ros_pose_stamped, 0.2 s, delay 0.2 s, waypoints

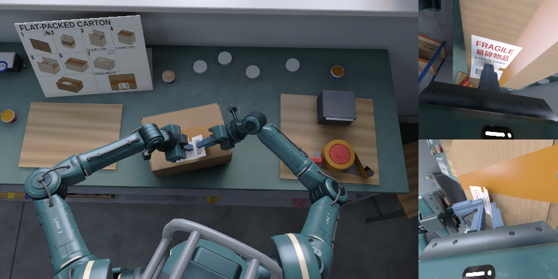R 463 -50 136, -6 78 -62, 6 -62 -78, 15. L 460 -4 130, 4 -48 -87, 100 9 0, 0. Base. Camera 122 -33 1265, 30 -4 -95, -12 -99 0
right_pose: {position: {x: 0.4633, y: -0.0503, z: 0.1361}, orientation: {x: -0.900, y: -0.041, z: 0.013, w: 0.433}}
right_gripper: {position: 0.0146}
left_pose: {position: {x: 0.4604, y: -0.0042, z: 0.1304}, orientation: {x: 0.653, y: 0.715, z: -0.170, w: 0.185}}
left_gripper: {position: 0.0000}
base: {forward: 0.0000, left: 0.0000, turn_left: 0.000}

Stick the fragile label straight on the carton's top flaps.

right_pose: {position: {x: 0.4677, y: -0.0981, z: 0.1455}, orientation: {x: -0.905, y: -0.038, z: 0.015, w: 0.424}}
right_gripper: {position: 0.0160}
left_pose: {position: {x: 0.4610, y: -0.0047, z: 0.1268}, orientation: {x: 0.652, y: 0.715, z: -0.173, w: 0.184}}
base: {forward: 0.0000, left: -0.0008, turn_left: 0.000}
